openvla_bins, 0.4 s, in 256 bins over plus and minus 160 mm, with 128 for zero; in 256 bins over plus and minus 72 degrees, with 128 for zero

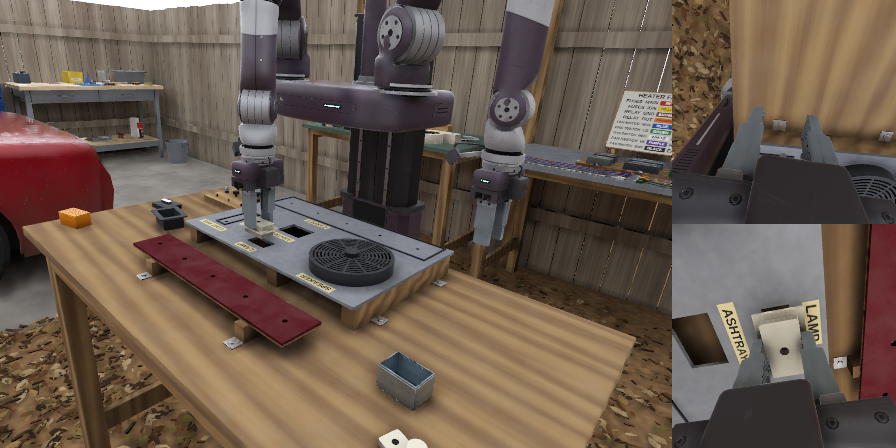R -159 -10 891, -5 94 35, -67 22 -70, 33. L 278 20 786, -4 94 35, -73 21 -66, 38. Base. Camera 413, 5 -94 -35

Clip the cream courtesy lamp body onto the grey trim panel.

129 135 132 128 128 128 62 128 128 128 128 128 128 104 128 128 128
